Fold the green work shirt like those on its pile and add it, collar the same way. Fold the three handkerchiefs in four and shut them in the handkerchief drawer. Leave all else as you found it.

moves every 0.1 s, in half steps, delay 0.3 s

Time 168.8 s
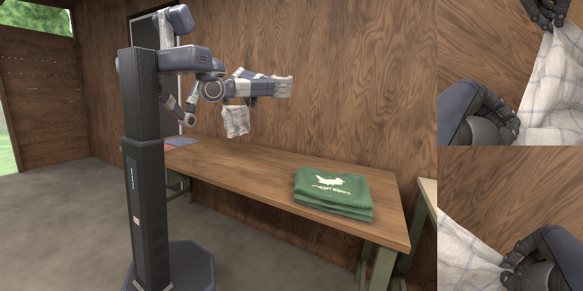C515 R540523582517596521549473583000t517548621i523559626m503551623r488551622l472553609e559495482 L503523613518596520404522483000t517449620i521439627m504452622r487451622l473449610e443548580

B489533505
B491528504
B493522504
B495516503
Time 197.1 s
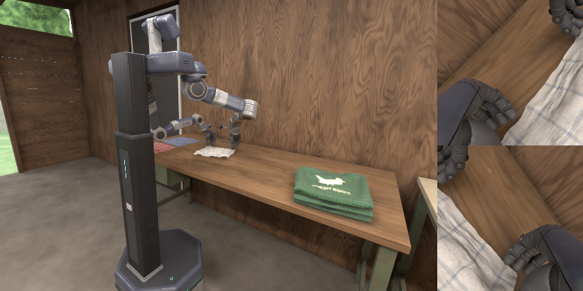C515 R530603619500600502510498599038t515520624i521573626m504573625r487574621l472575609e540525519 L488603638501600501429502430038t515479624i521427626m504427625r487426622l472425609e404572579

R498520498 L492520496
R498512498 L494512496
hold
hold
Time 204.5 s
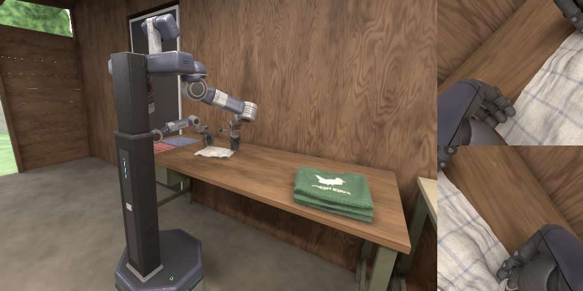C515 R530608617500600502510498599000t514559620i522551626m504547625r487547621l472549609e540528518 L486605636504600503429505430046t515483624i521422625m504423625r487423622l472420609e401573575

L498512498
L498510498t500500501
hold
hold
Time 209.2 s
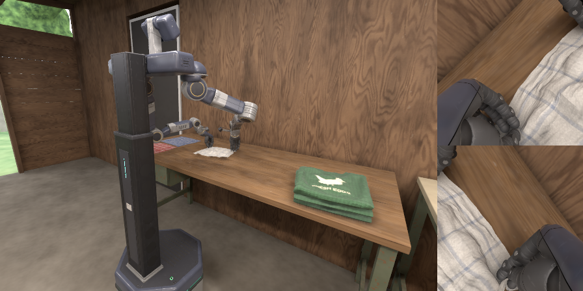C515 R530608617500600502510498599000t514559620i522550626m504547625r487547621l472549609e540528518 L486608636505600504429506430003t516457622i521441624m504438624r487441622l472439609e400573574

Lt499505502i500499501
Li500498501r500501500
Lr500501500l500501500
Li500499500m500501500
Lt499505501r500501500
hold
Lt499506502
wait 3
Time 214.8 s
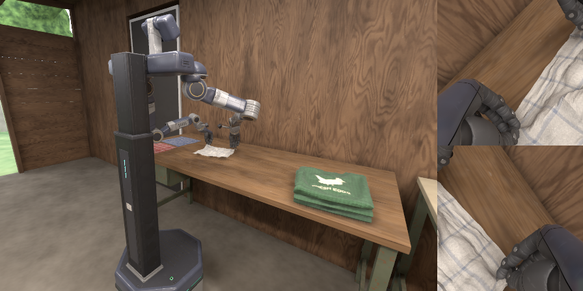C515 R529601615501600505510495599000t514555620i524550625m503548625r487551621l472553609e542525514 L485601634504600504429505430000t516452621i521443624m504444625r487447622l473445609e400574574

Ri501502501
hold
Rt496490503
Rt496489503i501502501
Rm499503501
hold
Rt495491503
Ri501502501
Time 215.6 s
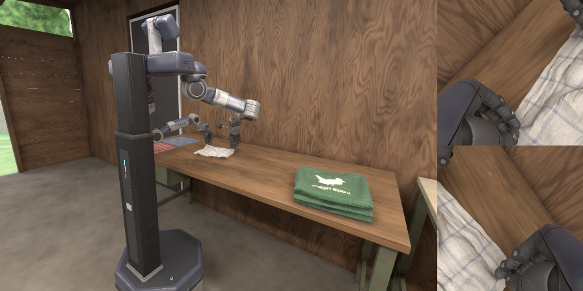C515 R529601615501600505510495599000t514553619i525549625m503547625r487551621l472553609e542525514 L485601633504600504429505430000t516452621i521443624m504444625r487447622l473445609e400574574

Rt495491502i502502500
hold
Rt495492502
Rm499503502
Re490528490
Re481556481
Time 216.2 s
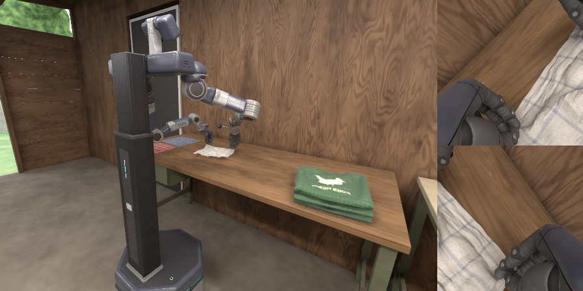C515 R529601615501600505510495599000t514552619i526550625m503547625r487551622l472553609e542525514 L485601634504600504429505430000t516452621i521443624m504444625r487447622l473445609e400574574

Ri499500500e475564481
Re471562485
R498498500e466558489 L498498500
Ri500499500e464556493
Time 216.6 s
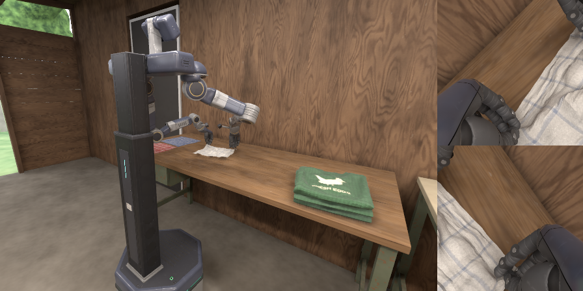C515 R529601615501600505510495599000t514551619i527551625m503547625r487551622l472553609e538534510 L485601634504600504429505430000t516452621i521443624m504444625r487447622l473445609e400574574

Re460554495
R498498500502500500500e458550498
R498498500i499499500m500502501e456546502
Re456544506
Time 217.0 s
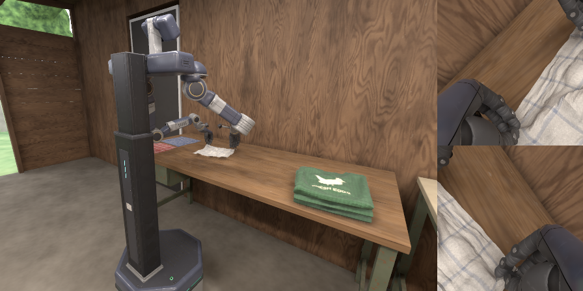C515 R529601615501600505510495599000t514551619i526551626m503547625r487551622l472553609e531547508 L485601634504600504429505430000t516452621i521443624m504444625r487447622l473445609e400574574

Re456540508
Re456536512
Re455530514
Re457526514
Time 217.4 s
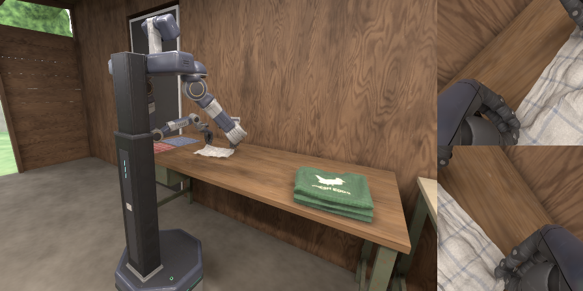C515 R529601615500600505510495599000t514550619i526551626m503547625r487551622l472553609e521557509 L485601634504600504429505430000t516452621i521443624m504444625r487447622l473445609e400573574

R494496492504500498500 L496494494504500498500
R493490486508500494500 L492490488510500496500
R493484482512500492500 L491486482512500494500
R489484480512500494500 L491484482512500494500
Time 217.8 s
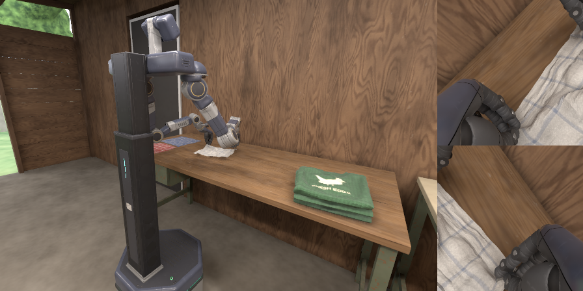C515 R528601614501600506510494599000t514550619i526551626m503547625r487551622l472553609e512563510 L484600633505600505429507430000t516452621i521443624m504444625r487447622l473445609e399574574

R489486480512500494500i499498499 L491486484512500494500
R489488482512500494500 L491488484512500492500
R487488479512500494500 L489490482512500494500
R487488477512500492500i499499500 L489488478512500494500
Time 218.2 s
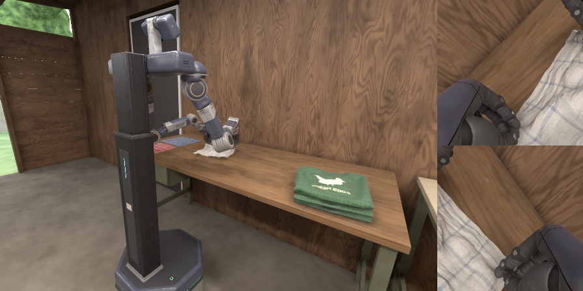C515 R527598611505599514510485598000t514550619i526551626m503547625r487551622l472553609e506567503 L483598630508599513429515431000t516452621i521443624m504444625r487447622l473445609e395575568

R487490475512500492500 L489490476512500492500
R487492473512500494500 L487492475512500494500
R485492473512500494500 L487494477512500494500
R485494471512500494500 L487494475512500494500
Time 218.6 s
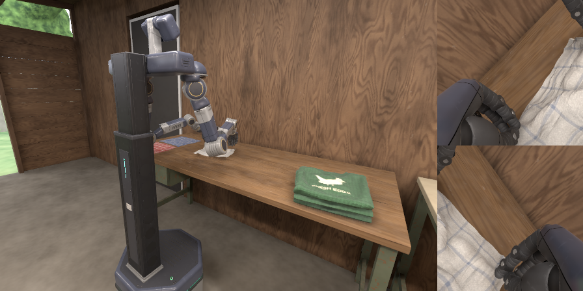C515 R525595607510597524508475597000t514550619i526551626m503547625r487551622l472553609e496572497 L481595627513597522430525433000t516452621i521443624m504444625r487447622l473445609e389575562

R485496471512500494500 L487496475512500494500
R485498471512500494500 L487498473512500492500
R485500471512500494500 L485502473512500492500
R485502469510500492500 L485502473512500494500
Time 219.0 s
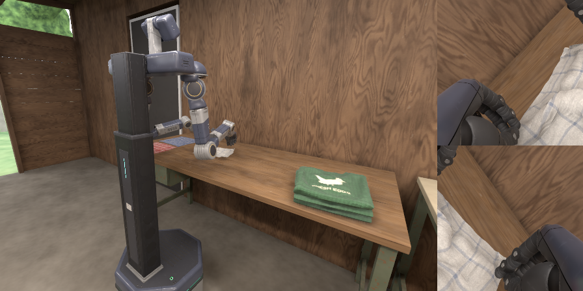C515 R522594601515593534507465593000t514550619i525551626m503547625r487551622l472553609e480575493 L478594621518593532431535436000t516452621i521443624m504444625r487447622l473445609e382575556

R485504469510500492500 L487504475512500494500
R485508471512500494500 L487506475512500494500
R485510473512498494500 L487510475512500494500
R487510473512498492500 L487512475512500494500
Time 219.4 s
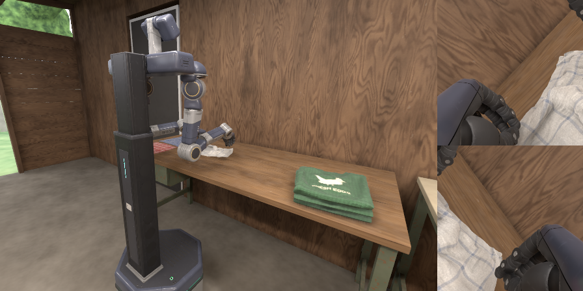C515 R519594595519589542505456590000t514550619i525551626m503547625r487551622l472553609e459574494 L476594616522589541433544440000t516452621i521443624m504444625r487447622l473445609e375573549

R487512475512500492500 L489514478512500494500
R487514475512500494500 L489514478512500494500
R489518478510500494500m499503501 L489514480512498494500
R489518480510500494500 L491516482512500492500
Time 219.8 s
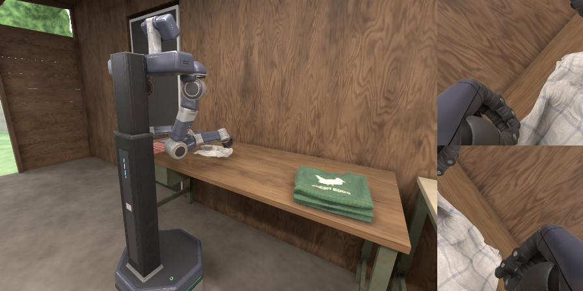C515 R517596590523584550503448586000t514550619i525551626m503547625r487551622l472553609e446570495 L473596612526584548435552444000t516452621i521443624m504444625r487447622l473445609e369570543

R491518480512500494500t495494501 L491518484512500492500
R491520482512500492500i500499499 L493520482512500494500e488494492
R491522482512500492500 L493520484512500494500e490496498
R493520482512500494500 L493520486512500494500e490498508
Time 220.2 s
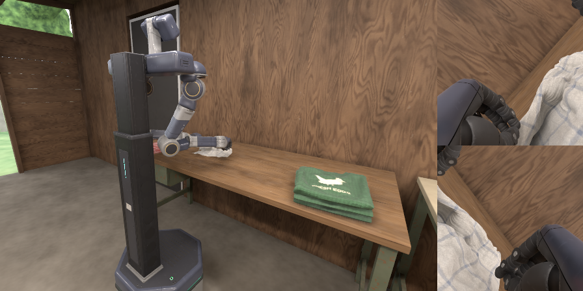C515 R514600585527577558501440580000t514550619i525551626m503547625r487551622l472553609e439567494 L471600608530577556438561450000t516452621i521443624m504444625r487447622l473445609e366568540

R494512488508500496500 L494512490508500496500e492500508
Le498500504
Ri501502501 L500500498
hold
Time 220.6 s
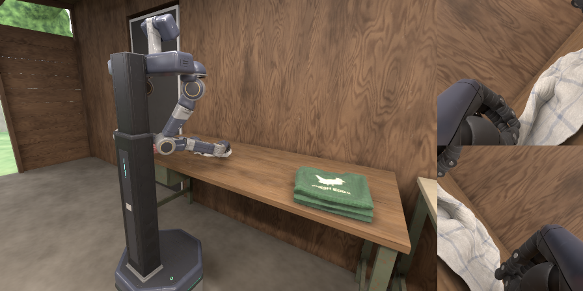C515 R513604582530571564498434575000t513548619i525548625m503547625r487551622l472553609e436566495 L470604605533572562440566455000t516452621i521443624m504444625r487447622l473445609e364567540

hold
hold
R502500500
hold
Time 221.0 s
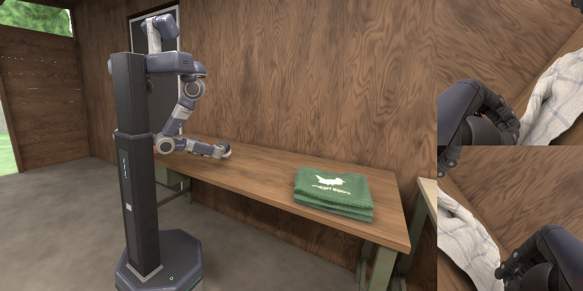C515 R512604582530571564498434575000t514548619i526550626m502547625r487551622l472553609e436565495 L470604605533571562441567455000t516452621i521443624m504444625r487447622l473445609e364567541

Rm500502501
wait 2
R502490508492498504500m499502501 L502492508494500502500
R505480518486500505500t495492502i500503500m499505501r500503500l500503500 L505482516488500506500
R507476520484500507500t495485502i501509501m499510502r500507500l500505500 L509478518486500507500
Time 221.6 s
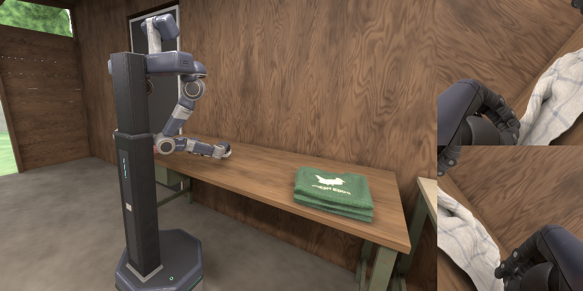C515 R513604583529572563498434575000t514548619i526550626m503548625r487551622l472553609e436566495 L470604605532572562440566454000t516452621i521443624m504444625r487447622l473445609e364567540

R507478518484500507500t495485503i501510502r500505500l500506500 L511478518486500507500
R505478520486500507500t499487502i500512500m500510501r500509500l500506500 L511478522488500506500e526508497
R507476520486500507500t501495502i499508500m500504500r500504500l500505500 L511482522488500506500
R507476520484500507500t503494501i498509499m501506499r500507500l500507500 L511484524486500507500
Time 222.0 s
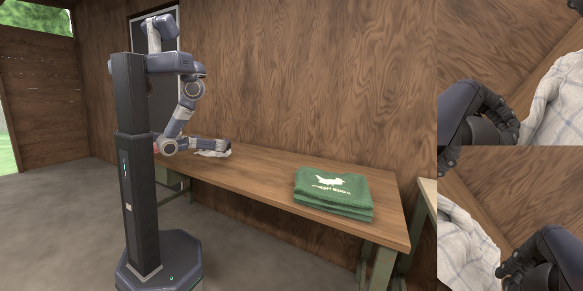C515 R514599587525580554501444583006t509535622i525555627m502557627r487557621l472558609e441568493 L472600609528580554437558448000t516452621i521443624m504444625r487447622l473445609e368568538

R507478520484500507500t503497501i499504499r500504500 L511486526486500507500
R507478520486500507500t502495500i499505499m501506499r500506500l500507500 L513490527486502507500
R505478518486502507500t501497501i499503500m501504500 L515490529486502507500
R505478518484502509500t501496501i498505500m501505500r500505500l500505500 L515492529486500507500
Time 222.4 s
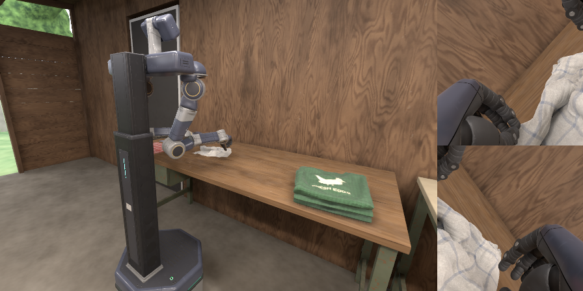C515 R516595591521587545503453588020t512529623i524564626m502563626r487564621l472565609e451572494 L475597614525585546435550443000t516452621i521443624m504444625r487447622l473445609e373571543

R507480518484500507500t501496501i499505500m501505500r500504500l500505500 L515496529486500505500
R511490524486500507500r500504500 L515498531486500505500
R513502531488502508500t501497500i500503500m500503500r500503500l500503500 L515498533486500507500
R515506533488500508500i499502500m500502500l500502500 L515502531486500507500
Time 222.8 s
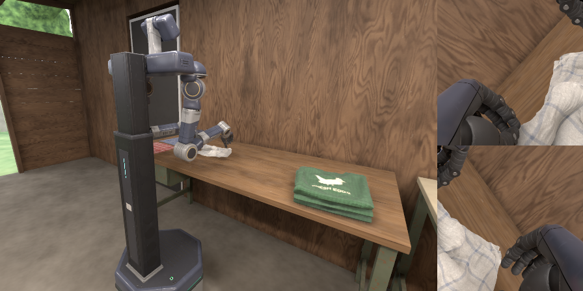C515 R518591595516593534506465593030t513524624i522569626m504569626r487570621l472572609e468575493 L478596620520591536432540438000t516452621i521443624m504444625r487447622l473445609e380574552

R517506533486500507500t502497501i499503500m500503500r500503500l500503500 L515504531486500507500
R517504533486500507500 L513506531486500505500
R515504533488500508500t501497500i500503500m500503500r500503500l500503500 L511508528486500505500
R515504533488500506500 L511510524486500507500
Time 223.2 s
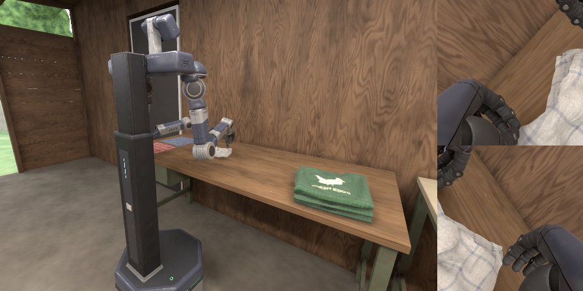C515 R522593603510597522508477597038t515520625i521573626m504573626r487574622l472576609e491573495 L482597628514596525430527434000t516452621i521443624m504444625r487447622l473445609e388575562

R515506533488500506500t500498500i500502500m500502500r500502500l500502500 L511510522486500507500
R517506533488500506500t500497500i500503500m500503500r500503500l500503500e557468540 L509512522486500505500
R517504533488500508500t500497500i500503500r500503500l500503500 L507514520486498505500
R515504533488500508500t500497500i500503500m500503500r500503500l500503500 L507516518488498508500
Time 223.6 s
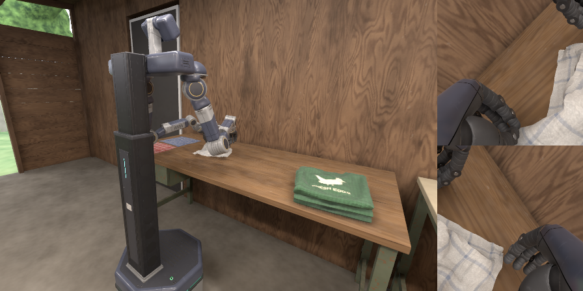C515 R525594609506599513509486599043t515518624i521575626m504576626r487576622l472578610e505568503 L484599633509598515429517432000t516452621i521443624m504444625r487447622l473445609e394574571

R515504531488500506500 L507514516488500508500
R507502518 L504508510
L500500502498500500500
R498498498
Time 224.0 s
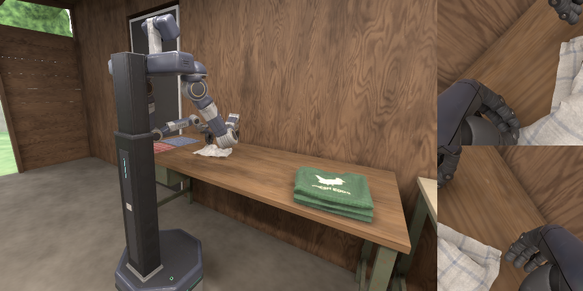C515 R529596617501600502510497600050t515515625i521579626m504579626r487580622l472582610e515560513 L486603637504600504429505430000t516452621i521443624m504444625r487447622l473445609e400573578

hold
hold
L500500500
hold
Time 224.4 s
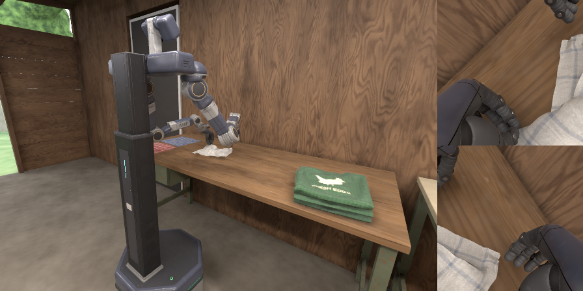C515 R529596617501600503510497599050t515514625i521579626m504579626r487580622l472582610e516560514 L486603637504600504429505430000t516452621i521443624m504444625r487447622l473445609e400573578

L500500500
hold
hold
hold
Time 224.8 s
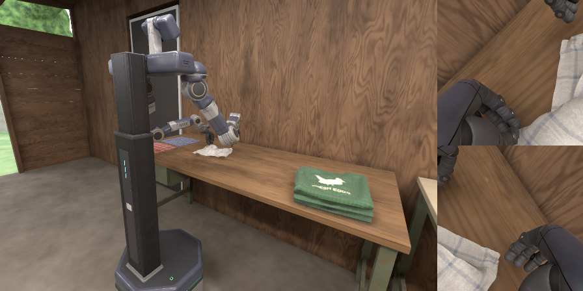C515 R529596617501600503510497599050t515514625i521579626m504579626r487580622l472582610e516560514 L487604637504600504429505430000t516452621i521443624m504444625r487447622l473445609e400572579

hold
R492508504500496500500
R486518509500492500500
R484522511500488500500
R486522511500488500500
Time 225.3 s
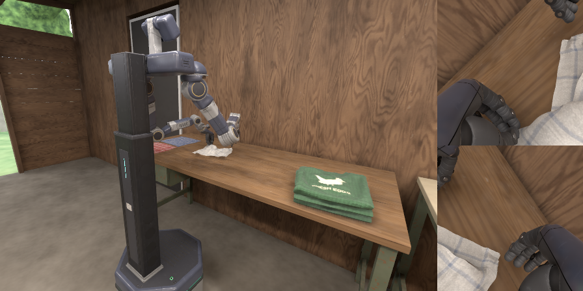C515 R529596617501600503509497600050t515514625i521579626m504579626r487580622l472582610e515560514 L487603637504600504429505430000t516452621i521443624m504444625r487447622l473445609e400572579

R486520511500488500500
R486520509500490500500
R492522506500494500500
R496524502
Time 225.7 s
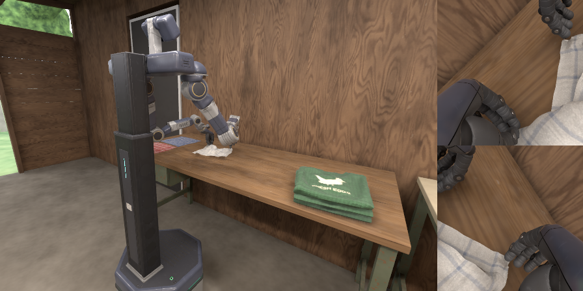C515 R525601620500600502501498600050t515514625i521579626m504579626r487580622l472582610e515559517 L487603637504600504429505430000t516452621i521443624m504444625r487447622l473445609e400572579

R498522500
R498518498
R498510498
hold
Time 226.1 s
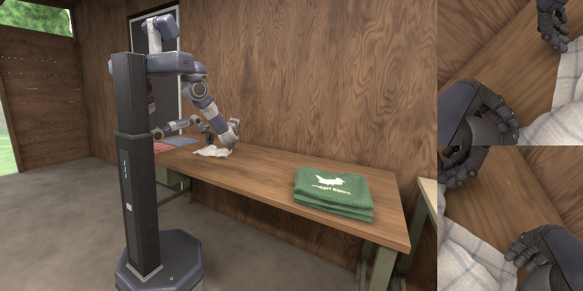C515 R524606621500600502497498600050t515514625i521579626m504579626r487580622l472582610e514559518 L487603637504600504429505430000t516452621i521443624m504444625r487447622l473445609e400572579

hold
hold
Rt500502500i500499500m500499500r500496500l500497500
Rr500499500l500499500
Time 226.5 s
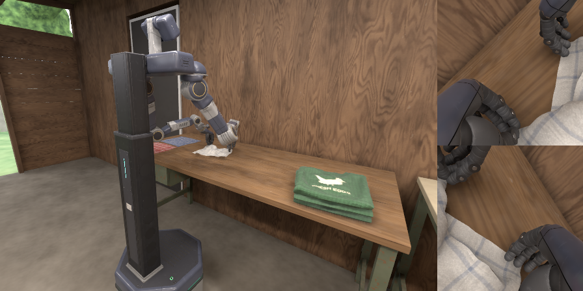C515 R524607621500600502497498600050t515514624i521579626m504579626r487580622l472582610e514559518 L486603637504600504429505430000t516452621i521443624m504444625r487447622l473445609e400572579

R498506496r500498500l500498500
Rt500506499i500497499m500498499r500495500l500495500
R500506496
Ri500498500
Rm500499500l501498500
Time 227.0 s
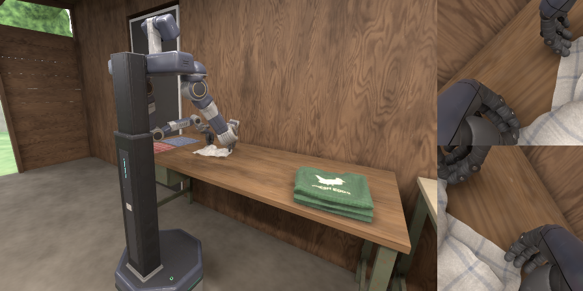C515 R524608621500600502497498600048t515515624i521578625m504578626r487576622l472578610e514559518 L486603637504600504429505430000t516452621i521443624m504444625r487447622l473445609e400572579

R498504496t500503500i500499500r500499500
Rm500499500l500498500
R498504496t500503501i500498500m500498500r500498500
hold
Rt501503500l500499500
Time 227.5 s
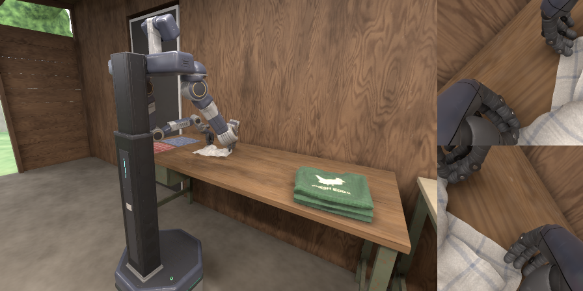C515 R524608621500600502497498600042t515519624i521575625m504576625r487572622l472574610e514560517 L487603637504600504429505430000t516452621i521443624m504444625r487447622l473445609e400572579

Rt501504500i500498500m500498500r500498500l500498500
Rt500501500i500499500r500503500l500503500
Rt500504500i500498500m500499500r500499500l500499500
Rt500500501i500501500r500503500l500503500
hold
R498506496t500501500i500501500m500501500r500501500l501500500
Ri500499500m500499500l501500500
hold
Rt501502500i500497500m500497500r500498500l500499500
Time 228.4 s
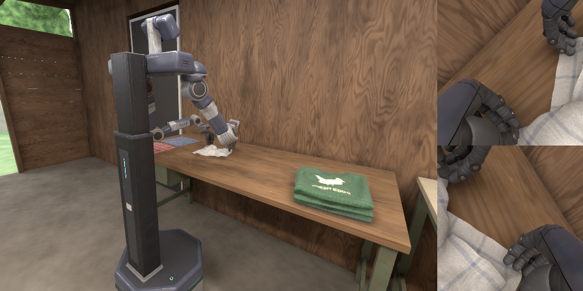C515 R524607621500600502497498600037t515521625i521573625m504574625r487573622l473574610e514560517 L486603637504600504429505430000t516452621i521443624m504444625r487447622l473445609e400572579

R498506496t501504499i500499500m500501500r500496500l500496500
Rt500502500i500499500m500498500r500499500l500499500
R498506496t501504500i500499500m500499500r500496500l500496500
Rm500499500
Rt500504500i500498500l500496500
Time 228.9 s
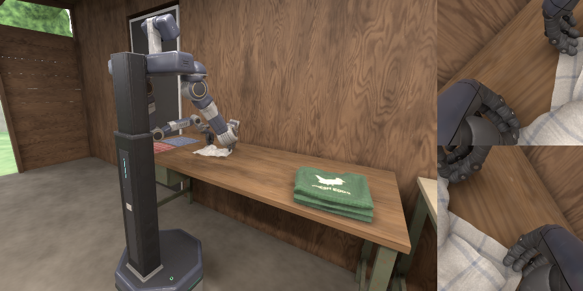C515 R524608620500600502497498600034t515523624i521571625m504571625r487570622l473572610e514560517 L487603637504600504429505430000t516452621i521443624m504444625r487447622l473445609e400572579

Rm500499500r500498500
Rt500504499i500498500
R498506496r500498500l500498499
Rm500499500
Ri500499500l500499500
hold
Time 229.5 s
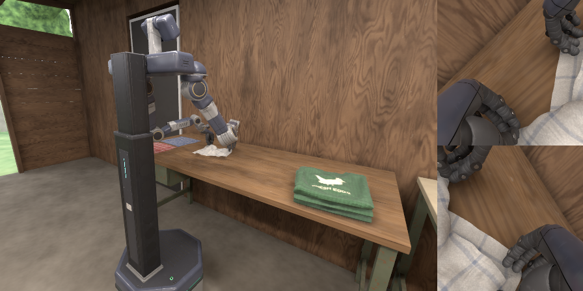C515 R524608620500600502497498600028t515526624i521568625m504570625r487566622l473568610e514560517 L487603637504600504429505430000t516452621i521443624m504444625r487447622l473445609e400572579

hold
Rt500502500m500499500
R498504496
hold
R498504496i500499500r500499500l500499500
hold
R498504496m500499500
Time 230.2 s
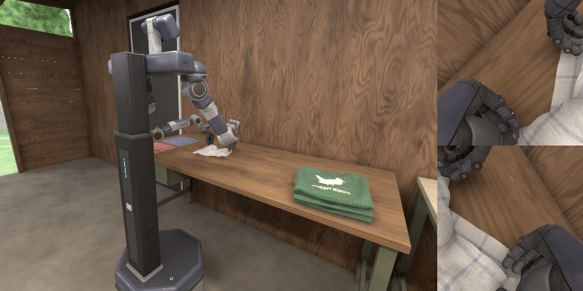C515 R524608620500600502497498600025t515528623i521567625m504569625r487564622l473566609e514560516 L487603637504600504429505430000t516452621i521443624m504444625r487447622l473445609e400572579

hold
R498504496t501501500r500499500
Rl500499500
R498504496
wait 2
Rt500502500i500498499m500499500
Rt501503500
Ri500498500
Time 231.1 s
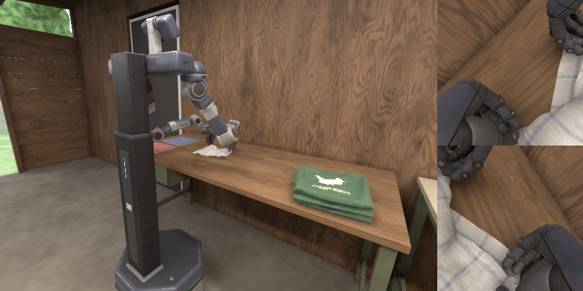C515 R524608619500600502497498600019t515531623i521565624m504567625r487563622l472565609e514560516 L487603637504600504429505430000t516452621i521443624m504444625r487447622l473445609e400572579

Rt501503500m500499500
Ri500498500r500499500l500499500
Rt500502500m500498500
Rt500502500i500498500r500498500l500498500
Rm500498500
Rt500502500i500498500r500498500
Rt500502500m500498500l500499500
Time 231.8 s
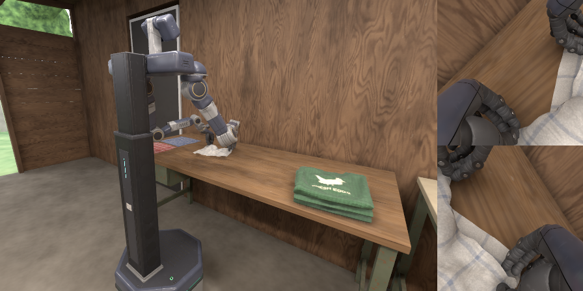C515 R524608619500600502497498600014t515534623i521562625m504565625r487561622l472563609e514560516 L487603637504600504429505430000t516452621i521443624m504444625r487447622l473445609e400572579

Rt500502500l500499500
Rt500502500i500498500r500499500l500498500
Rt500502500m500499500r500498500
Rt500503500m500498500l500498500
Ri500498499
Rm500498500r500499500
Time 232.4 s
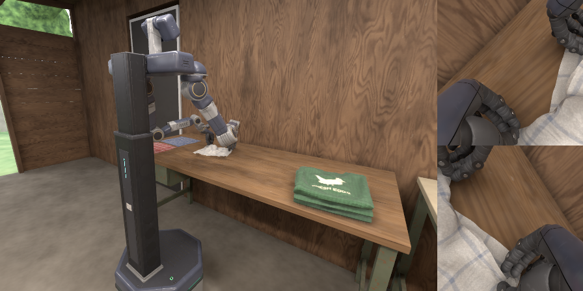C515 R524608619500600503497497600009t515537623i521560625m504562625r487558622l472560609e514560516 L486603637504600504429505430000t516452621i521443624m504444625r487447622l473445609e400572579

Rt500502499i500498500r500498500l500499500
Rm500499500
Rt500502500m500499500l500499500
Ri500499500l500499500
Ri500499500m500499500r500499500
Rt500502500i500498500l500498500
Rm500498500r500499500
Rt500502499r500499500
Rt501505498i500496499m500497500r500498500l500499500
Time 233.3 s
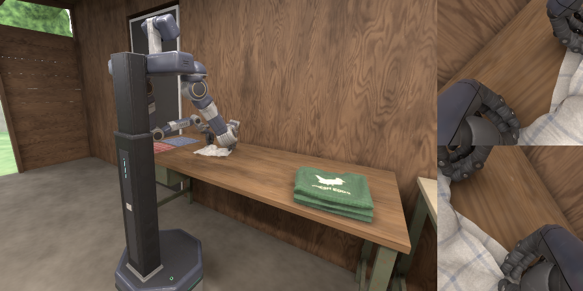C515 R524608619500600503497497600005t515539623i521558625m504560625r487555622l472558609e513561516 L487603637504600504429505430000t516452621i521443624m504444625r487447622l473445609e400572579

Rt501507498
Rm500498499
Ri499496499m500498499l501499500
Rt500507498r500499500
hold
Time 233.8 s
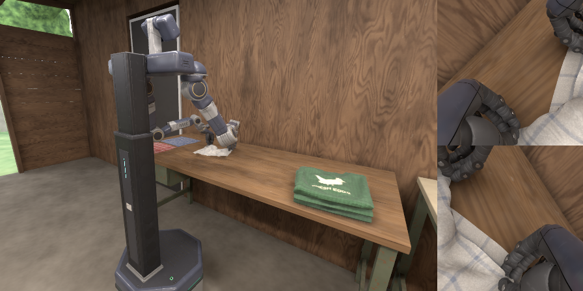C515 R524608619500600503497497600002t516540623i521556625m504558625r487553622l472556609e513561516 L487603637504600504429505430000t516452621i521443624m504444625r487447622l473445609e400572579

Ri500496498m500497499l500499500
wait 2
Ri500495499
R500500496 L500498500
R502494496 L500494502
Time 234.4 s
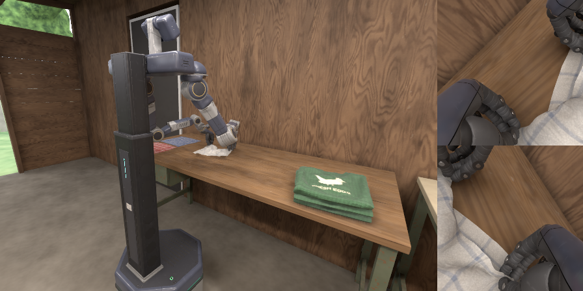C515 R524608619500600503497497600000t516541623i521556625m504557625r487552621l473554609e513561516 L487603637504600504429505430000t516452621i521443624m504444625r487447622l473445609e400572579

R504488496500502500500t501507497m500497499r500499500 L500492502
R504482498500504500500l500499500 L500492502
R502480498 L500492502
R502480498500502500500 L500492502
R504482498500504500500 L500492504
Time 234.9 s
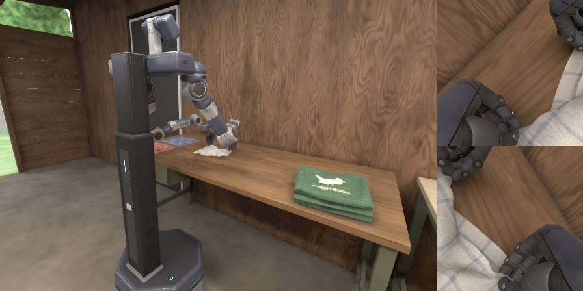C515 R525605619500600502498498600000t516541623i521555625m504556624r487551622l472554609e514560515 L487602638504600504429505430000t516452621i521443624m504444625r487447622l473445609e401572579

R504484498 L502492504
R504484498500502498500 L502492504
R504482498500502498500 L502492502
R504486498500504500500e510492500 L500494502
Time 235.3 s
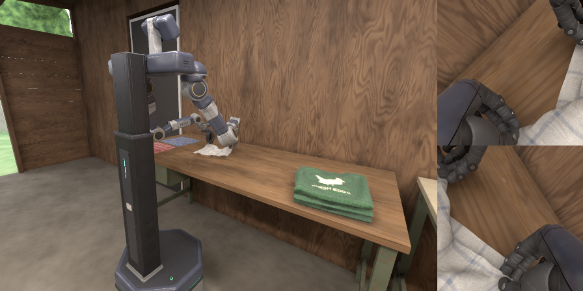C515 R526602619500600502500498600000t516541623i521555625m504556624r487551621l472553609e515560515 L487601639504600504429505430000t516452621i521443624m504444625r487447622l473445609e401572580

R506492504 L502498506
R508498510500504500500 L504500508
R510502512 L504502508
R512502510500504500500 L504502510
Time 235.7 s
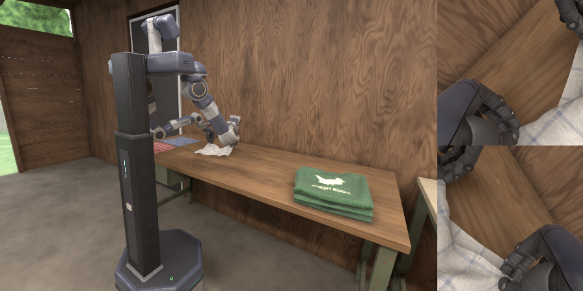C515 R528599619500600502503498600000t516541623i521555625m504556624r487551621l472553609e516559516 L488600640504600504429505430000t516452621i521443624m504444625r487447622l473445609e402571582

R512500510502504500500 L504500510
R510500510502504500500 L502500508
R510500510 L502500508
R510500510500504500500 L504500508
